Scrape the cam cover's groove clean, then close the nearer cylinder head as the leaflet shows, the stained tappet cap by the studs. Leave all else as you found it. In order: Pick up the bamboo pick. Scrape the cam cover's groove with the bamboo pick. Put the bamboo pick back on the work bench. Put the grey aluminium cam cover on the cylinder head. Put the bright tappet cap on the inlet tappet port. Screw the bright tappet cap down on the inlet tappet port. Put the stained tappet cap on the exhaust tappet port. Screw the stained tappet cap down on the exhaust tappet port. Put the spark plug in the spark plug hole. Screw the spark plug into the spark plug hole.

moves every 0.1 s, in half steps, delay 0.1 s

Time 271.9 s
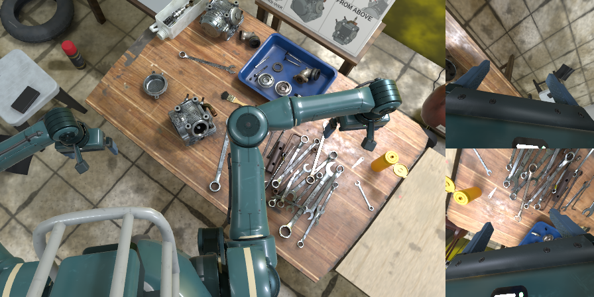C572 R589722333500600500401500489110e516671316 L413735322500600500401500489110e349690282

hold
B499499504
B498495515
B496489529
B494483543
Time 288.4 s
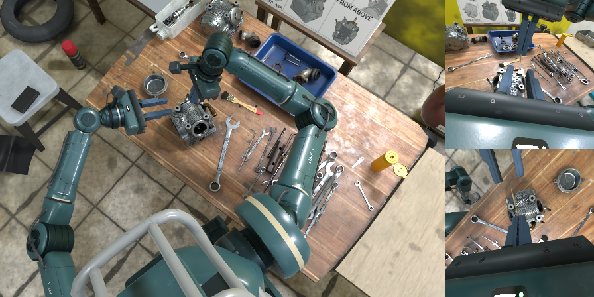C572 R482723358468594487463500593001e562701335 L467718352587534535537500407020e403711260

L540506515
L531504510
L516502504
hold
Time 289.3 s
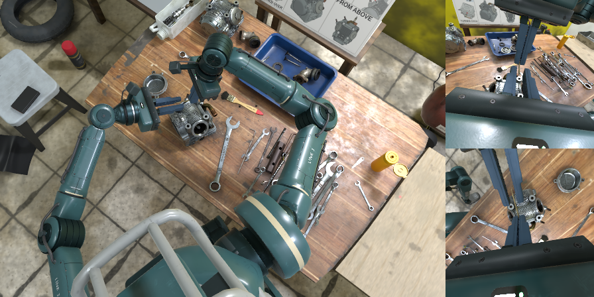C572 R482723358468594487463500593001e562701335 L475719354587534535537500407008e408711263

L500500500
hold
hold
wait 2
R499500502500500500514
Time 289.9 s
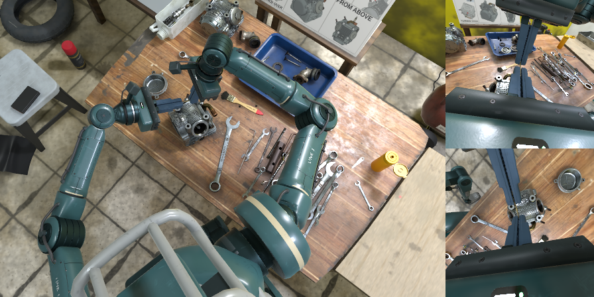C572 R482723357468594487463500593001e562701335 L475719355587534535537500407001e408711263

hold
R500500500
hold
R498502499494500515500
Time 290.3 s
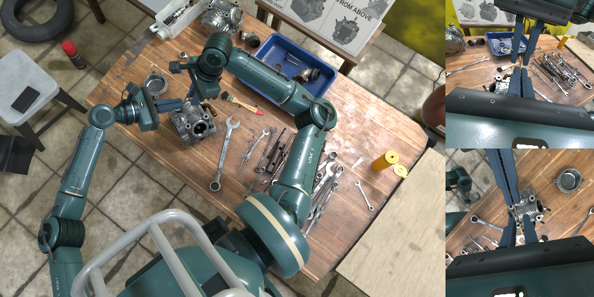C572 R482723358468594487463500593015e562701335 L475719355587534534537500407001e408711263

R495504497483500543500
R495502497475500561500
R493498496472498567500
R490498497473498568500
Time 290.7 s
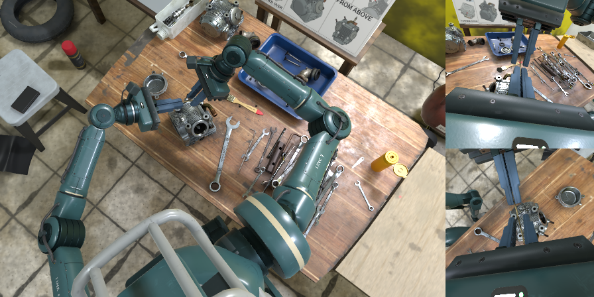C572 R481724357440576476462500593015e571703330 L475719355587534534537500407001e408711263

R490498497473500568500
R490498497472500567500
R489498496472500567500
R492498498480500553500
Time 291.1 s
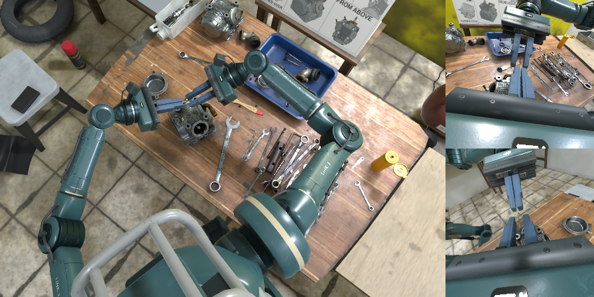C572 R479723356412532464462500593015e579708323 L475719355587534535537500407001e408711263

R497498498490500526500
hold
hold
hold
hold
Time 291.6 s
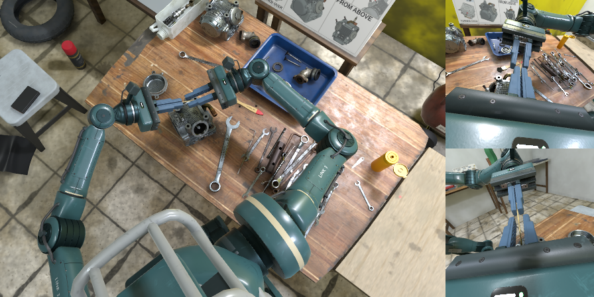C572 R478723356408513463463500593015e579715321 L475719355587534535537500407001e408711263

R500500500500500500485
hold
hold
hold
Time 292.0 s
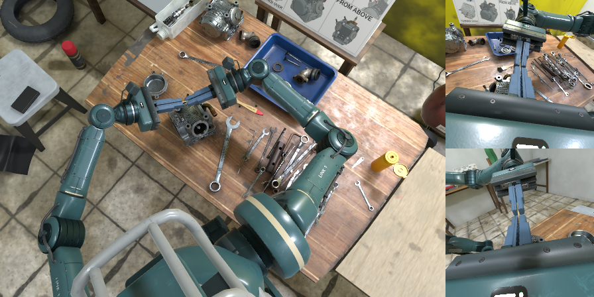C572 R478723356408513463462500593002e579715321 L475719355587534535537500407001e408711263

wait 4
B501501496
B503504484
B505508468
B508511452
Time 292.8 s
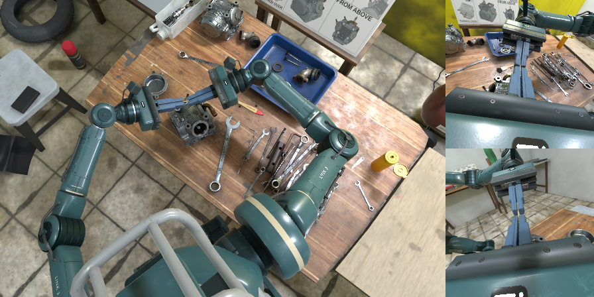C572 R480723356408513464464500593001e580715319 L477719355588534533535500406001e408711265

B510514441
B511515434
B512516432
B512515434
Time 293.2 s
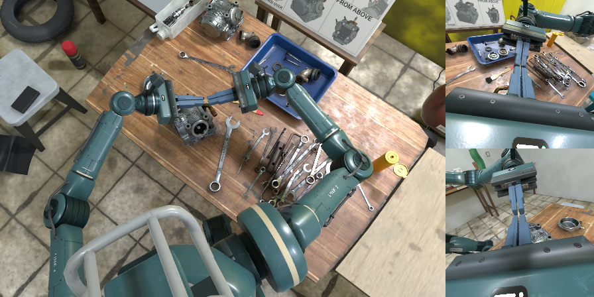C572 R496723357403513480480500598001e588715304 L492719356592534518519500402001e410711278

B510513442
B507511454
B505507470
B502503486
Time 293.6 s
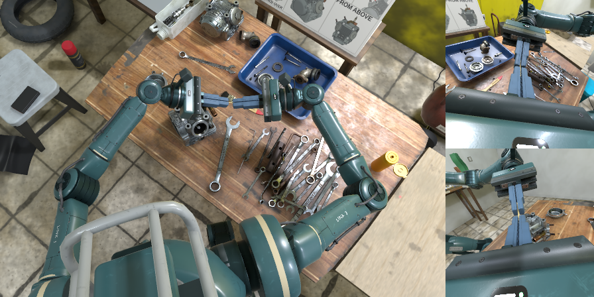C572 R512723354401513497497500600001e594715286 L509719355594534502502500400001e414711292

B502502490
B504503479
B508506462
B511508447
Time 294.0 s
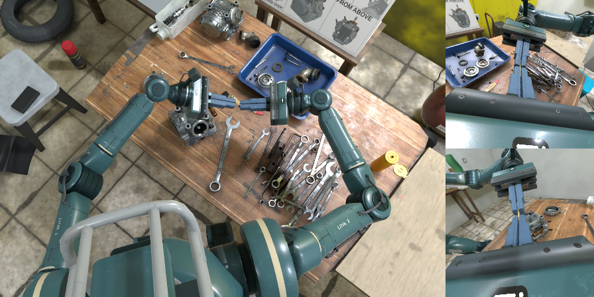C572 R517723353401513502502500600001e595715281 L513719354594534497497500400001e416711296

B513510437
B514511432
B514510432
B513509437
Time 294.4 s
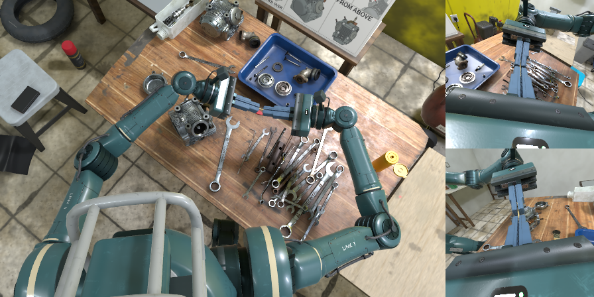C572 R535723349403513520520500598001e598715264 L531719350592534480479500402001e425711310

B511508447
B508507460
B504504477
hold
